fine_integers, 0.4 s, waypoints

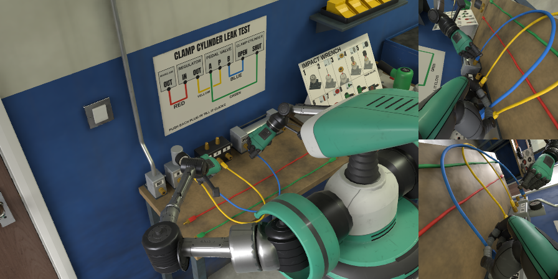R 604 -168 32, 39 7 -92, -17 99 0, 0, tips 18 39 107, 19 54 109, 7 45 64, -10 43 57, -22 42 51. L 570 90 84, 47 6 -88, -12 99 0, 0, tips 18 -39 107, 19 -53 109, 7 -46 62, -10 -43 56, -22 -42 50. Base. Camera -374 671 1139, 66 -43 -62, -58 -81 -6
60446,-16799,3226,-2272,27278,507,0,1837,3900,10665,1870,5383,10897,687,4453,6355,-983,4258,5667,-2214,4157,5149,57024,9001,8427,-1589,26450,464,0,1767,-3851,10737,1874,-5325,10905,651,-4561,6226,-987,-4330,5553,-2186,-4214,5042,0,0,0

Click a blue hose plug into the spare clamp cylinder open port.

60255,-16732,3494,-2308,27303,505,1009,1667,2832,10698,1710,6457,10786,587,4353,7355,-983,4058,6467,-2143,3977,5818,56913,7266,8508,-1479,26455,433,35,1968,-5196,9909,2180,-4016,10073,651,-4564,6244,-997,-4337,5549,-2224,-4185,5076,-16,0,-1
